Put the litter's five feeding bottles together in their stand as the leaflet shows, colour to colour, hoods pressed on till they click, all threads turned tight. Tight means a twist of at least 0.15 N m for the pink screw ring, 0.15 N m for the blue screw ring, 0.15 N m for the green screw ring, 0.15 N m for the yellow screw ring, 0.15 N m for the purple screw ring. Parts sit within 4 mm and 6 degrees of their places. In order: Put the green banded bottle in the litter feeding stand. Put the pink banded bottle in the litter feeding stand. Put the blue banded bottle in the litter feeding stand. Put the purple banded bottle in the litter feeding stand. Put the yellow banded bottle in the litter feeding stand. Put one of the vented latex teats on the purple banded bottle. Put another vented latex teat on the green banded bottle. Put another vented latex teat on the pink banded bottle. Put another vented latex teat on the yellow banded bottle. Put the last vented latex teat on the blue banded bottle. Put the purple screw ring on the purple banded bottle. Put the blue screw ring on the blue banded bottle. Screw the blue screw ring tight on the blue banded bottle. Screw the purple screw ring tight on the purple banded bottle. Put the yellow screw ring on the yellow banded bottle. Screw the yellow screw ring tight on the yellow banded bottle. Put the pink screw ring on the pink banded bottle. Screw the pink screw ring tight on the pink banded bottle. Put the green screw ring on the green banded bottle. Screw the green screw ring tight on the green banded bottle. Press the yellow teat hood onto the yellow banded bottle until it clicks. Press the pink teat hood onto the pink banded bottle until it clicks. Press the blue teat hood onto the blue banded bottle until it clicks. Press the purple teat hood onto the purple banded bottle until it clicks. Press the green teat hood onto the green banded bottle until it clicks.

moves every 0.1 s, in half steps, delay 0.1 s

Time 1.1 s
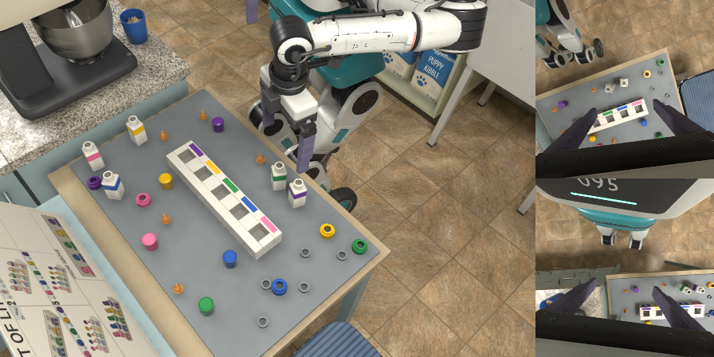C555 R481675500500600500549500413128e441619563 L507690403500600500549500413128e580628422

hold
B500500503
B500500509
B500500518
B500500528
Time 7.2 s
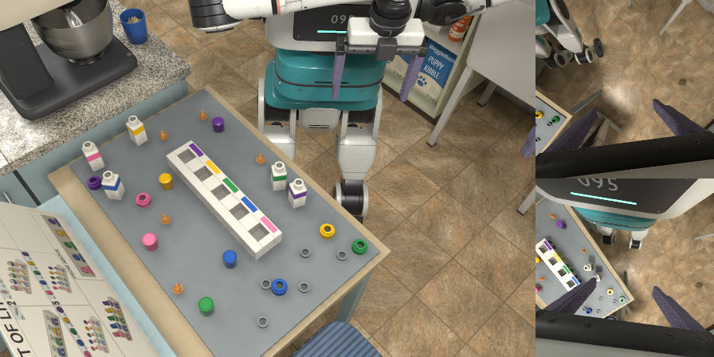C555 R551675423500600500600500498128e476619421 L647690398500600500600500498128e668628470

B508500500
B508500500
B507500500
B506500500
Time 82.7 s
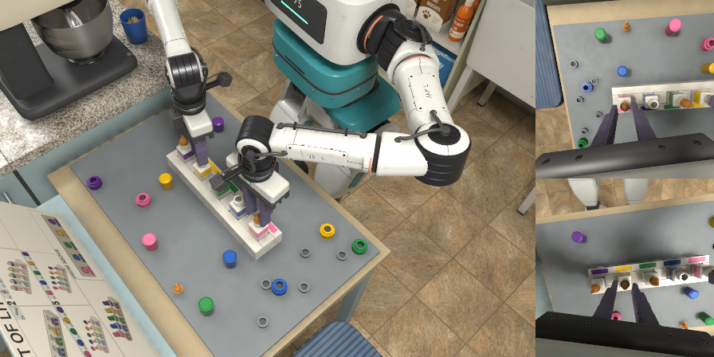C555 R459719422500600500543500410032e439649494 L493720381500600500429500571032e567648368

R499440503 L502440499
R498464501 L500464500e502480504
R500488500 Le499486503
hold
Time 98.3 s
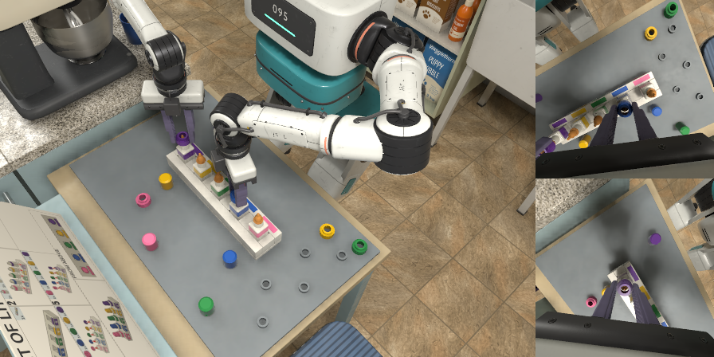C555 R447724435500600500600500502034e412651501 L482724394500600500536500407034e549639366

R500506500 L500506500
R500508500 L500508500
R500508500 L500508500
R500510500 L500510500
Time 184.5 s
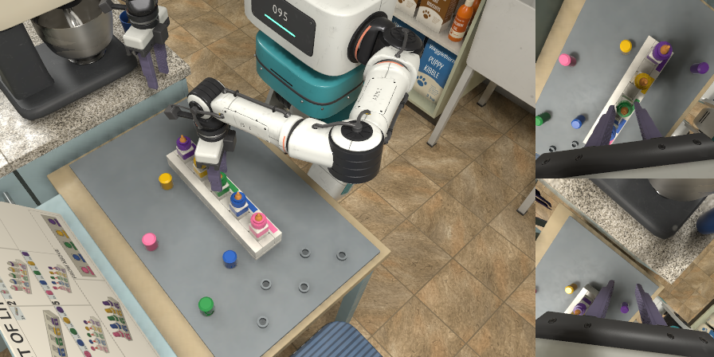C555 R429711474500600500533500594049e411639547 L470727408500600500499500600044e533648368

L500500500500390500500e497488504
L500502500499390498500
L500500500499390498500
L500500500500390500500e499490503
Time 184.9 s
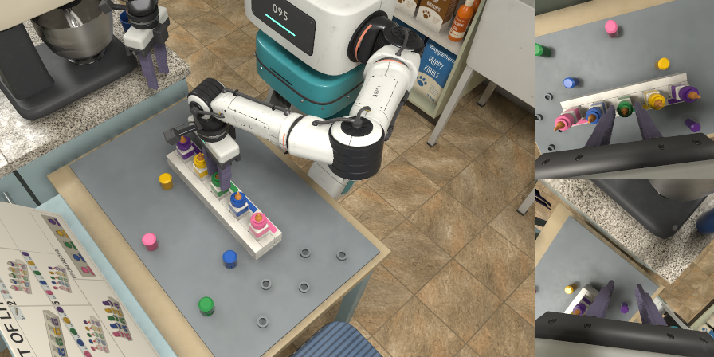C555 R429711474500600500533500594049e411639547 L470727408500600500420500559044e533647369

L500500500500390500500
L500500500500390500500
L500500500500390500500e499490503
L500500500500390500500
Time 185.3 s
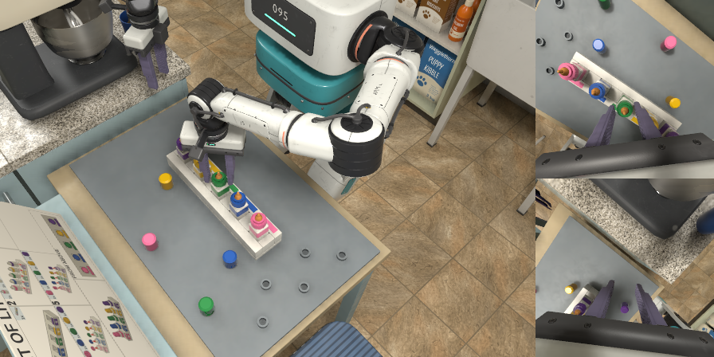C555 R429711474500600500533500594049e411639547 L470727408500600500400500491044e533644369

L500500500499390498500e495482507
L500500500499388498500
L498498501500388500500
L500500500500390500500
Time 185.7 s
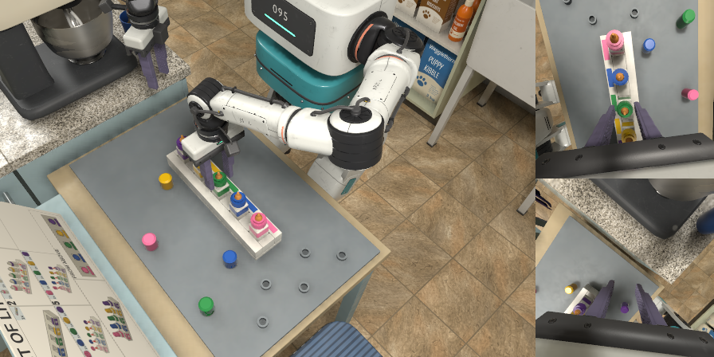C555 R429711474500600500533500594049e411640547 L470727408500600500440500420044e533642370

L502500499500390500500e498486505
L500500500500390500500
L500500500500390500500
L500500500500390500500e496484506
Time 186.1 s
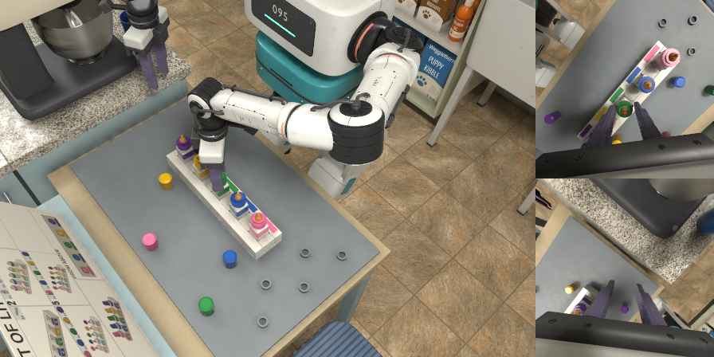C555 R429711474500600500533500594049e411640547 L470727408500600500519500402044e532639371

L500500500500390500500
L500500500500390500500
L500500500500390500500e499482507
L500500500500392500500
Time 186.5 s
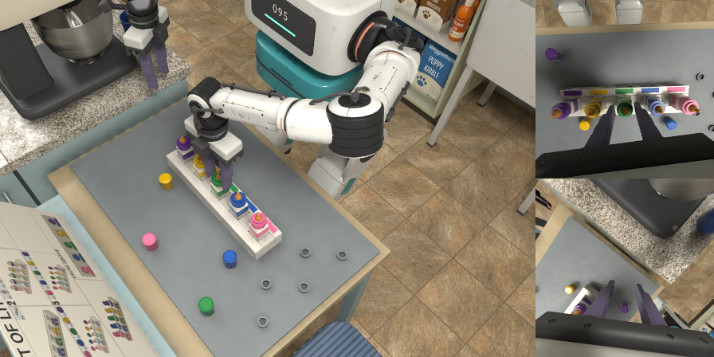C555 R429711474500600500533500594049e411640547 L470727408500600500585500448044e532636372

L500500500500402500500
L500500500500418500500e498486505
L500498500500452500500
L500500500500484500500
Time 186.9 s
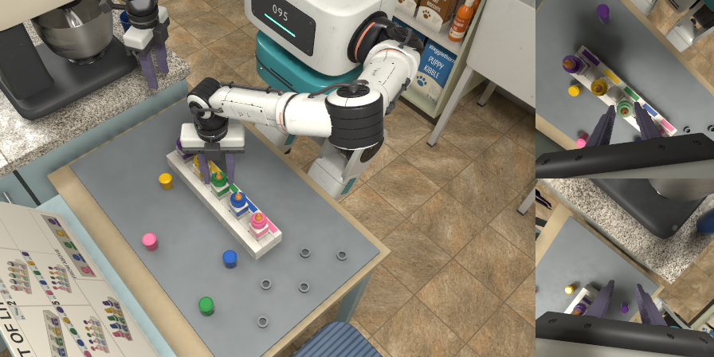C555 R429711474500600500533500594049e411639547 L470727408500600500599500512044e531633374

hold
L500500500
L500500500500500500460
L500500500500500500460
L500500500500500500460
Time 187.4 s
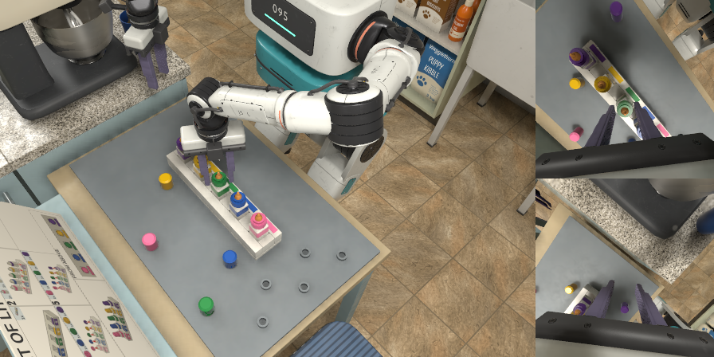C555 R429711474500600500533500594049e411639547 L470727408500600500599500515044e531633374

L500500500500500500465
L500500500500504500500
L500500500500522500500
L500500500500546500500
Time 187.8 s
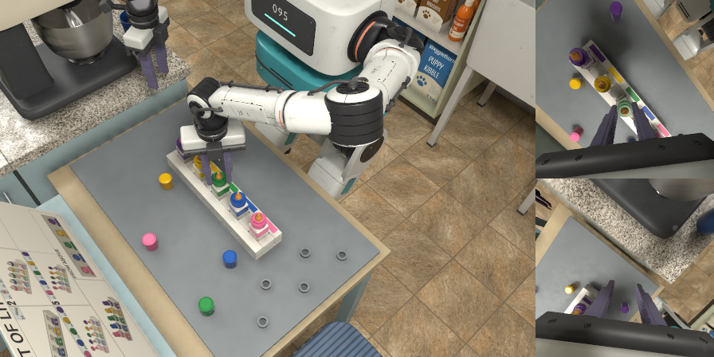C555 R429711474500600500533500594049e411639547 L470727408500600500599500512033e531633373

L500500500500574500500e504510494
L500500500500596500500
L500500500500604500500e504514494
L500502500502606499500
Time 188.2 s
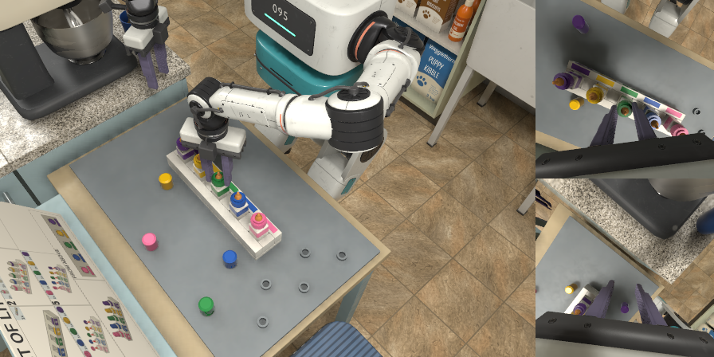C555 R429711474500600500533500594049e411640547 L470727408500600499589500454033e532636372

L500500500502606499500
L501500502500606500500e502512495
L503500501500606500500
L502502499500606500500e501510497
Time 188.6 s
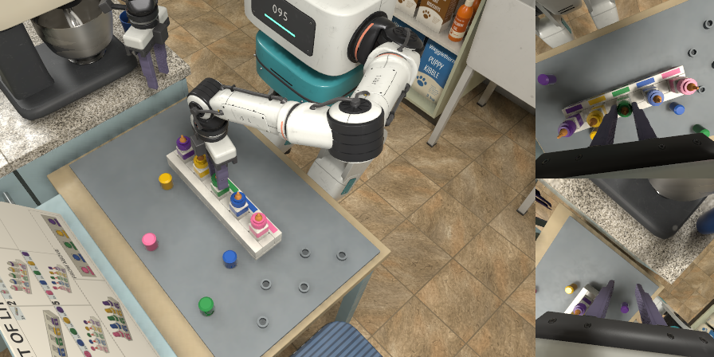C555 R429711474500600500533500594049e411639547 L470727408500600500529500404033e532640371

L502502499500606500500
L500500500500606500500
L500500500499606498500e498512496
L500500500499606498500
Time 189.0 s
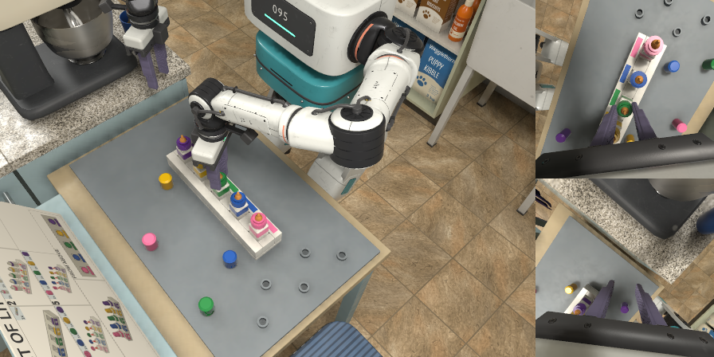C555 R429711474500600500533500594049e411639547 L470727408500600500452500413033e533642370

L500502500500608500500e501508497
L502502499500606500500
L502500499500606500500
L500500500500606500500e501510497
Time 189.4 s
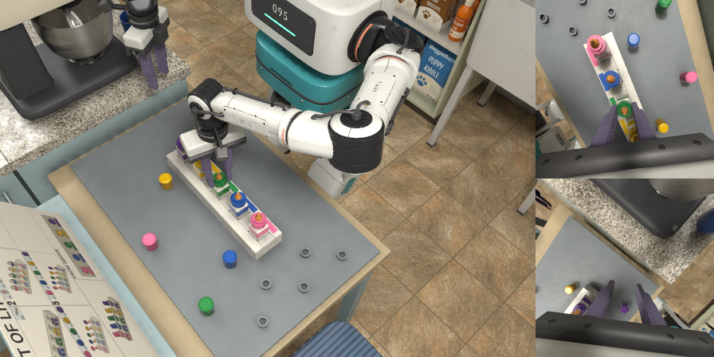C555 R429711474500600500533500594049e411639547 L470727408500600500403500474033e533645369

L500500500500606500500
L500500500500608500500e496502502
L500502500500608500500
L500500500500606500500
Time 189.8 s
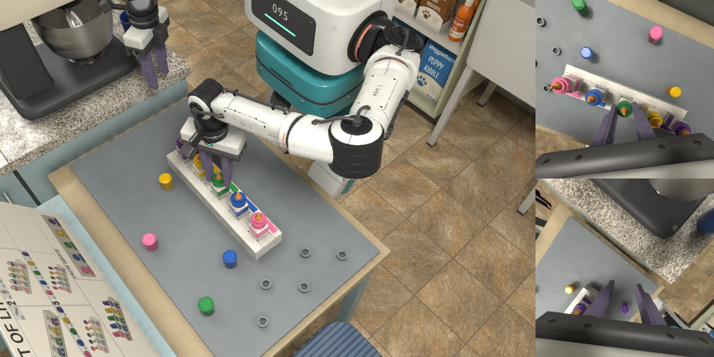C555 R429711474500600500533500594049e411640547 L470728408500600500420500560033e533646369

L500500500500606500500
L500500500500602500500e498502501
L500502500500584500500
L500500500500562500500
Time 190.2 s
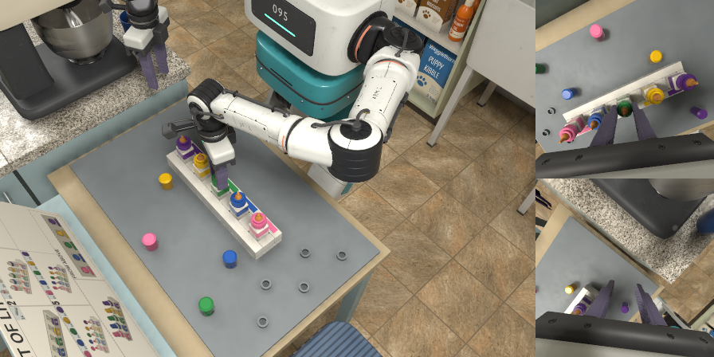C555 R429711474500600500533500594049e411640547 L470728408500600500480500598033e533648368

L500500500500534500500
hold
L500500500500506500500
hold
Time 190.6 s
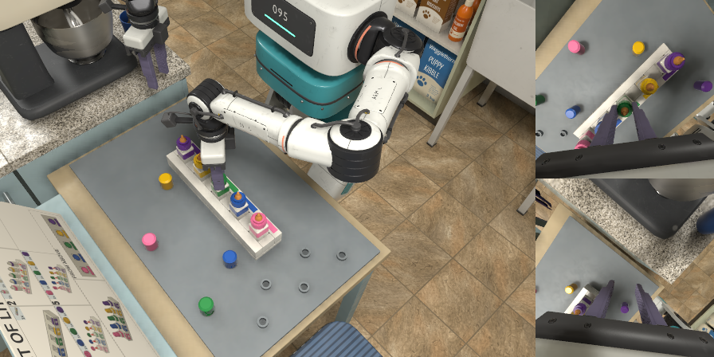C555 R429711474500600500533500594049e411640547 L470728408500600500494500600033e533648368

hold
L500500500500504500517
hold
hold
hold
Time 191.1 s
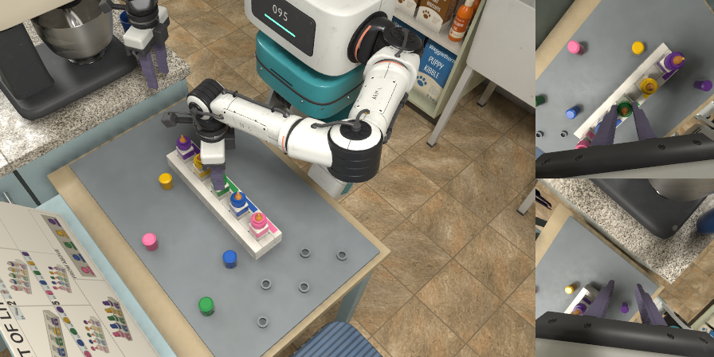C555 R429711474500600500533500594049e411640547 L470728408500600500495500600050e533648368

L500496500
L500472500
R500500496 L496444497500498500500
R503502474500490500500 L482432486500486500500
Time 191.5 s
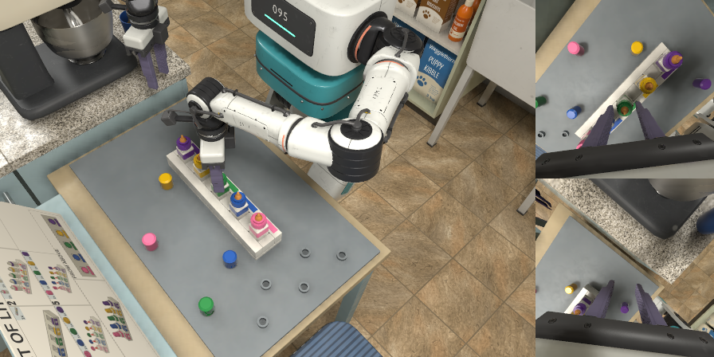C555 R429711474500600500533500594049e411640547 L470723408500600500495500600050e534646369

R505504446500478500500 L464438471500474500500e490468512
R507506419500474500500 L445468456500466500500e474482515
R511506403500474500500 L431502445500462500500e461504517
R512506396500474500500 L425530441500462500500e453522518
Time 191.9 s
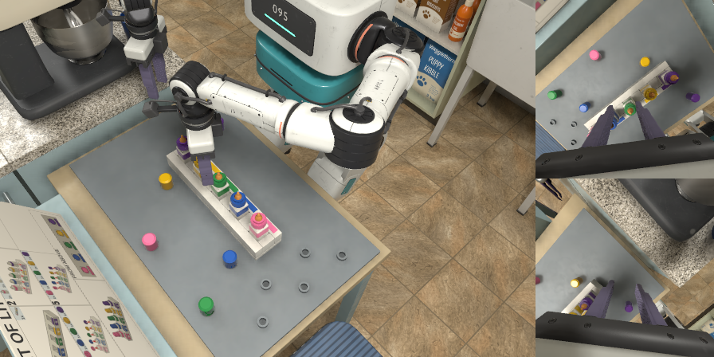C555 R430712461500600501518500598049e409637529 L461713401500600500475500597050e529643372

R513506394498472501500 L426542440498462501500e452526521
R511506395497472499500 L431550445498462501500e450528525
R512508396497474499500 L433558448498462501500
R512522401498474501500 L433562448498462501500
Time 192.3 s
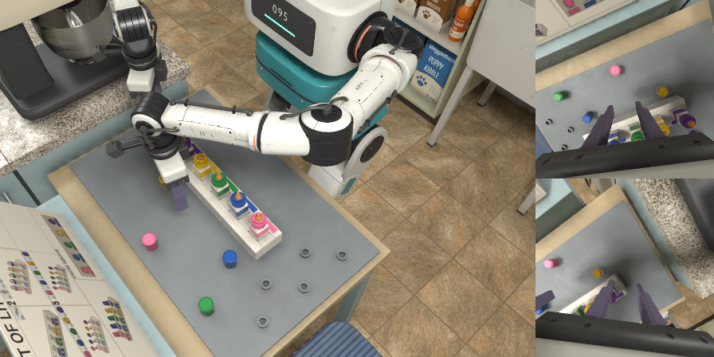C555 R433714438501600501498499600049e413639507 L445722389501600501448500586050e517649377

R511540412498474501500 L437560448498462501500
R507566437498474501500 L446552457497462504500
R501584462496474502500 L457540467497466504500
R500582482496474500500 L475522481496478502500
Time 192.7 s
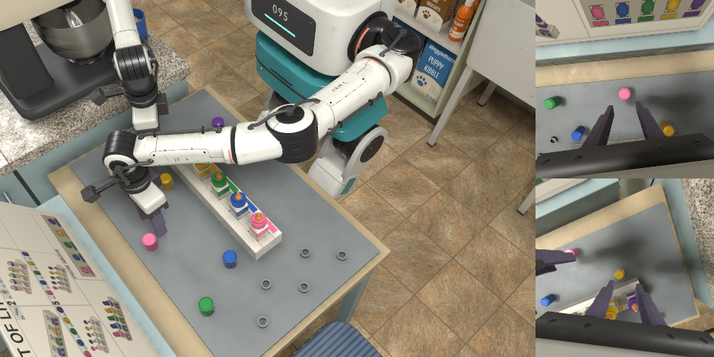C555 R435725422500600501478499598049e417647492 L433734379501600501426500568050e506659387

R499568494497474499500
R499538498498484501500
R500512500
hold
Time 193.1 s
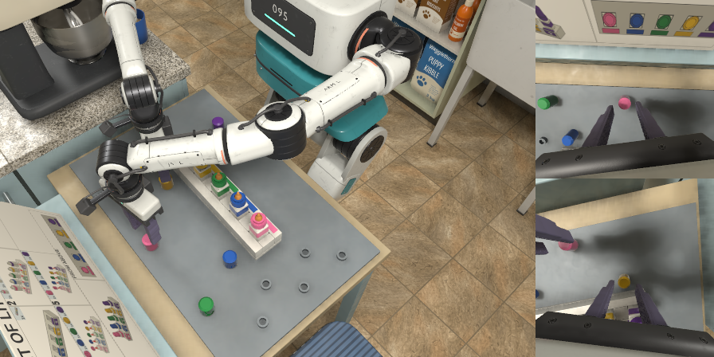C555 R435736420500600500464500593049e417652491 L431736378500600500422500563050e504660388

hold
hold
hold
R501516497 L499518498
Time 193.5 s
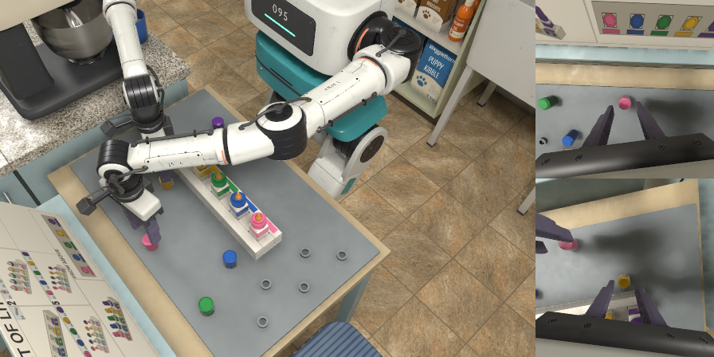C555 R435736420500600500464500593049e417652492 L431736378500600500422500563050e505660388

R500534496 L499536498
R501544497 L500546500
R502544499 L500546500
R500538500500500500500 L500540500
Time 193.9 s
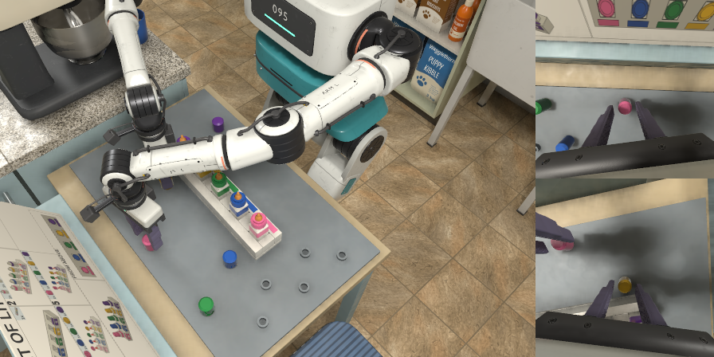C555 R435746420500600500464500593049e417657490 L431746377500600500422500563050e504665389

R498528501 L500528500
R500514500 L500514500
L500504500
hold
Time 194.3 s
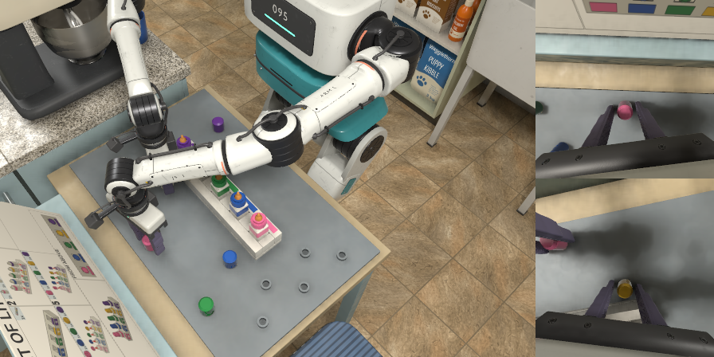C555 R435748420500600500464500593049e417659489 L431749377500600500422500563050e503667390

hold
R500500500500500500460 L500500500500500500460
R500500500500500500460 L500500500500500500460
R500500500500500500460 L500500500500500500460
hold
R500500500500500500460
R500500500500500500490 L500500500500500500467
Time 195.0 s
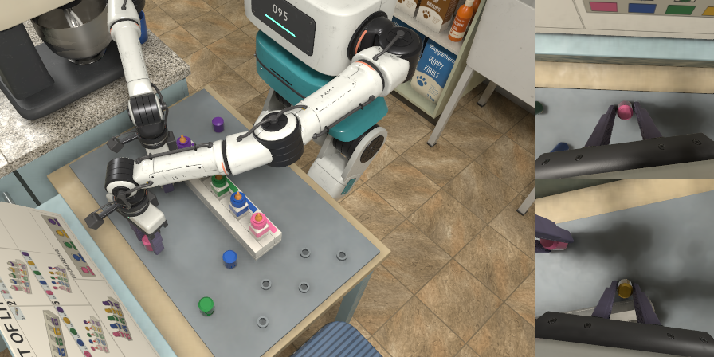C555 R435748420500600500464500593031e417659489 L431749377500600500422500563032e503667390

R500500500500500500490 L500494500
R500500500500500500490 L502472499e505474493
L507446501
L530428503
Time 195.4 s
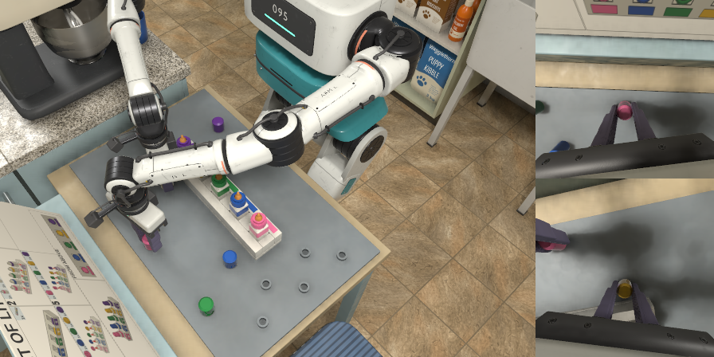C555 R435748420500600500464500593031e417658489 L431744377500600499422500563031e505662388

R500496500 L557424503
R500474500 L577430503
R500446500 L588438506
R500418500e500452509 L590440507e586454453
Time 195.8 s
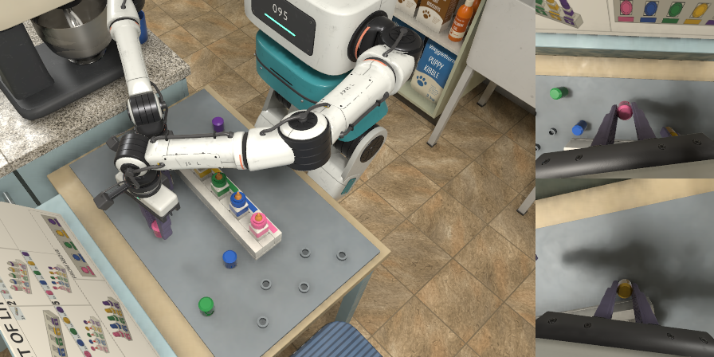C555 R435743420500600500464500593031e417655490 L446728378499600499422500563031e521651374

R503402501e502444508 L592440506e584456463
R512398501e505446506 L594446505e585466469
R521402501 L597452506e590472474
R544416503 L601464506
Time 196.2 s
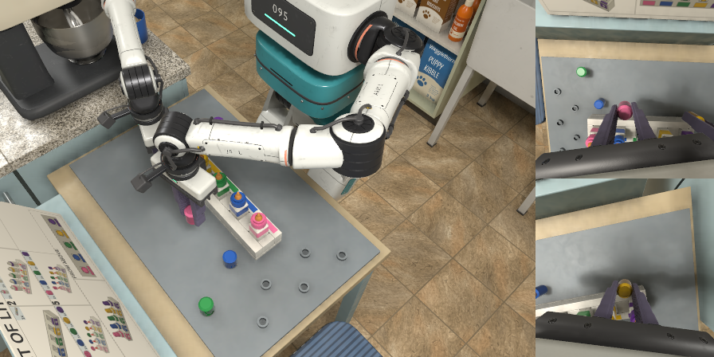C555 R436724420500600499464501593031e418644492 L464717379499600499422500563031e541643367

R570438506 L604478507
R588472508 L605494506
R592500506 L600506505
R566528503 L571528503
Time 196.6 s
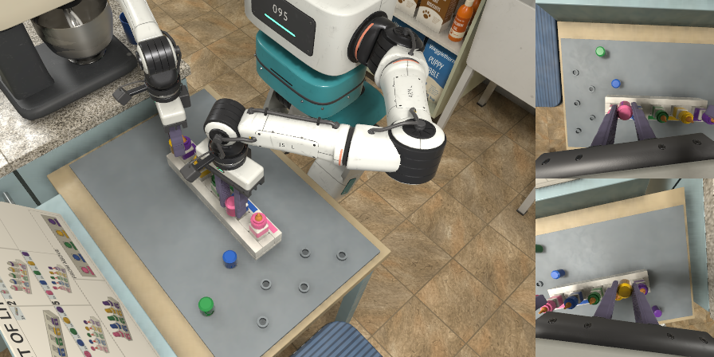C555 R452713421499600500464500593031e422638488 L486713380499600499422500563031e562644363

R532542502 L537546502e532512498
R510536502 L512540501e508508498
R502520499 L503518501
L503506501
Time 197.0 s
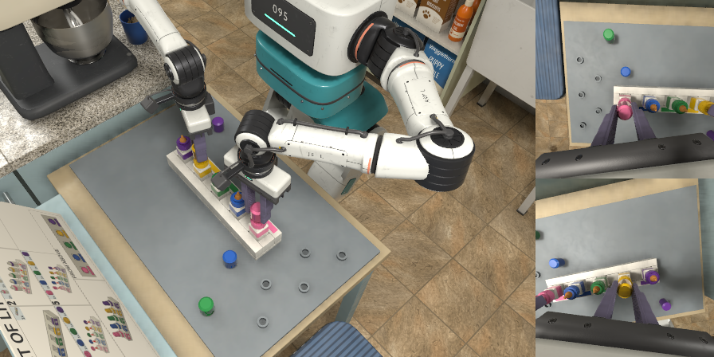C555 R459720421500600500464500593031e423641486 L493720381500600500422500563031e566646363

R500502500
hold
hold
R498502501505500488500 L499502498512500492500
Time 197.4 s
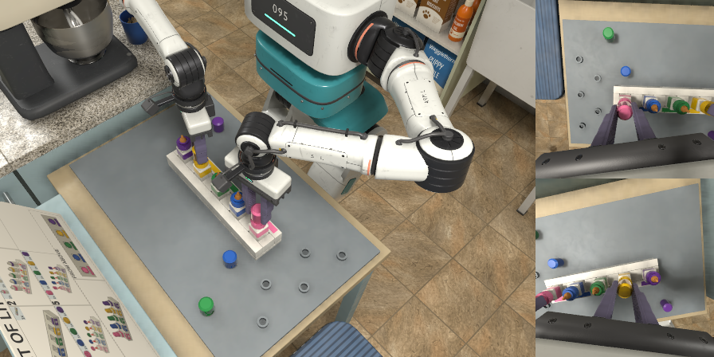C555 R459721421500600500464500593031e423641486 L494721381500600500422500563031e566646363

R496504500509500478500 L498504496520500486500
R495506498506500484500 L496506497514500489500
R498506501502500495500 L498506501
hold
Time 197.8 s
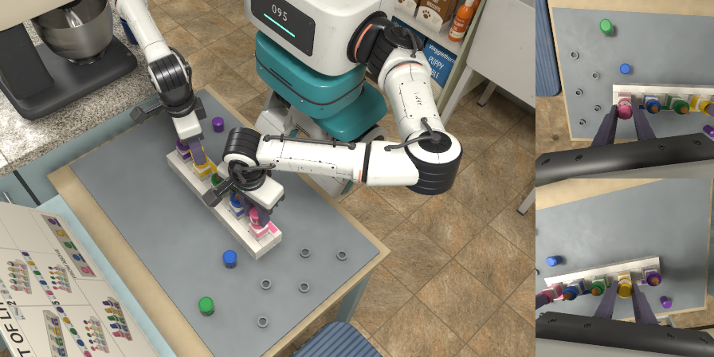C555 R458722421511599504464500593031e421645487 L493722380508599509422500563031e562648362

R501502502 L501502502
R500502500 L501502502498500501500
R502502499499500503500 L503502501
R503502501496500506500 L503502501495500504500
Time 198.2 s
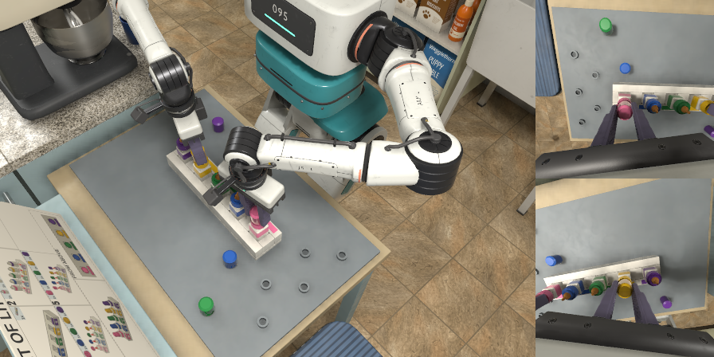C555 R459722421510599504464500593031e421645486 L494722381507599508422500563031e563648362

R501504502495500509500 L500504500493500508500
R500504500495500512500 L500504500489500510500
R500504500495500513500 L500504500488500508500
R500502500
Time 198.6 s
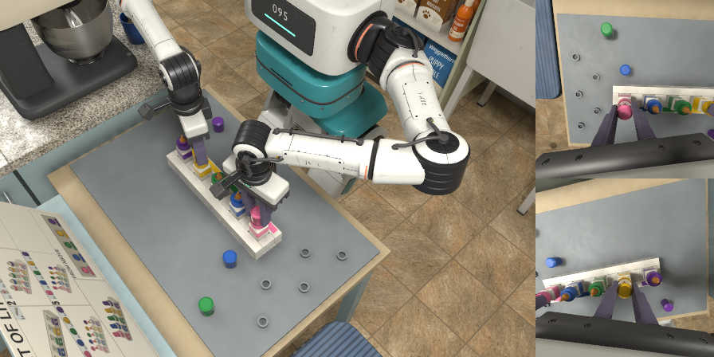C555 R459723422501600500464500593031e422643486 L494723381501600501422500563031e566648362

R500500500499500503500 L500500500498500501500
hold
hold
hold
hold
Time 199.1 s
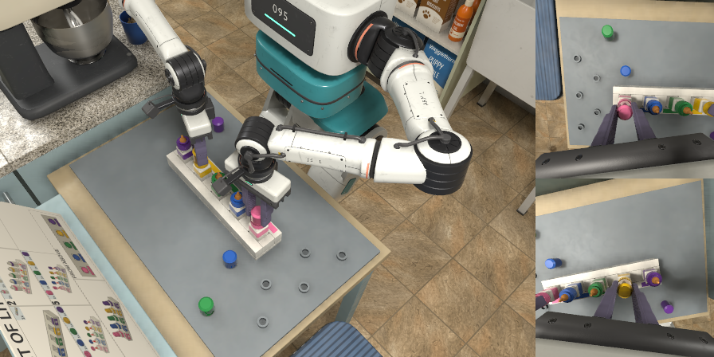C555 R459723422500600500464500593031e422642486 L494723381500600500422500563031e566648362

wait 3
R500510500 L500508500
R500518500 L500518500
R501526502 L500524500500500500500
R500532500 L500530500
R500532500 L502532499
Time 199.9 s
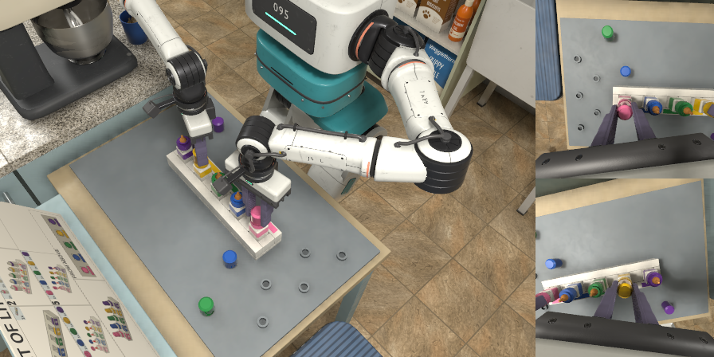C555 R459723422500600499464501593031e422643486 L494724381500600499422500563031e566648362

R498530501 L502528499
R498522501 L502520499
R498510501 L500510500
R498500501 L500498500
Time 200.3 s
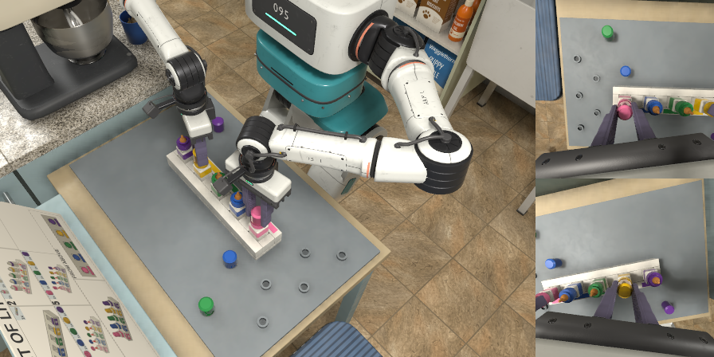C555 R459723422500600499464501593031e422643486 L494724381500600500422500563031e566648362

R500490500 L500490500e501490502
R501488502 L500488500e501488502
hold
hold
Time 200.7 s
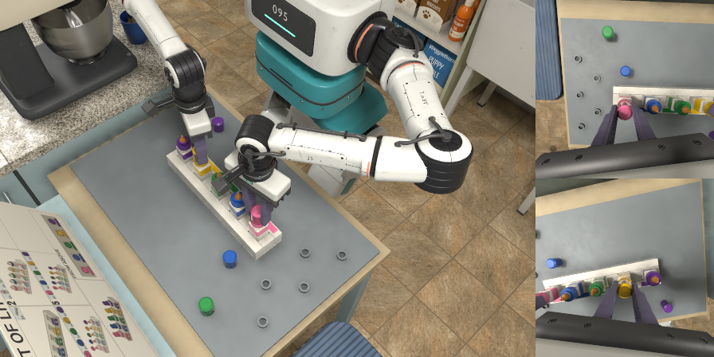C555 R459722422500600499464501593031e422642486 L494722381500600500422500563031e566647363

hold
R500508500 L500508500
R500514500 L500512500
L500510500
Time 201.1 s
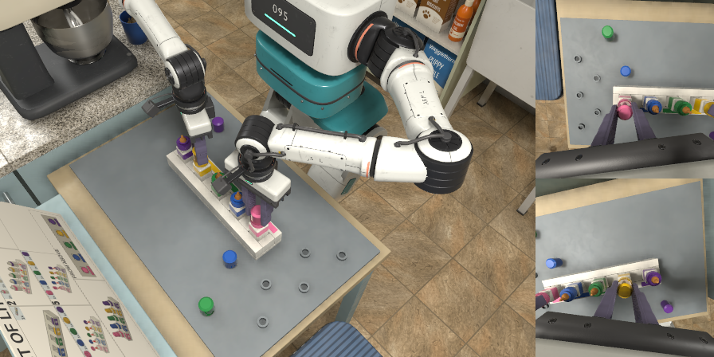C555 R459723422500600500464500593031e422642486 L494723381500600500422500563031e566647362

R500504500
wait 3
R500502500500500500519 L500502500500500500519
hold
hold
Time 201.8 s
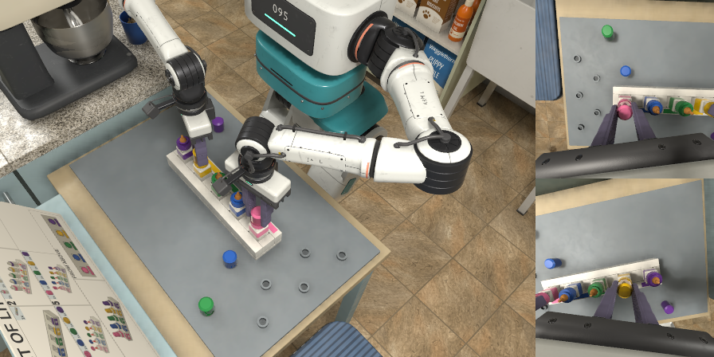C555 R459723422500600500464500593031e422643486 L494724381500600500422500563031e566647362

hold
hold
hold
R500496500 L500496500
R500474500 L500476500
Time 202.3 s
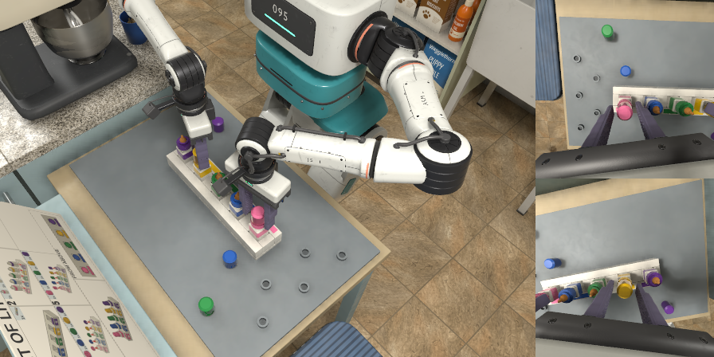C555 R459723422500600500464500593050e422643486 L494724381500600500422500563050e566648362

R500450504 L496454497
R502438523 L487438486500494500500
R505442547 L472438476500488500500
R508470572 L455468458500484500500e466482503
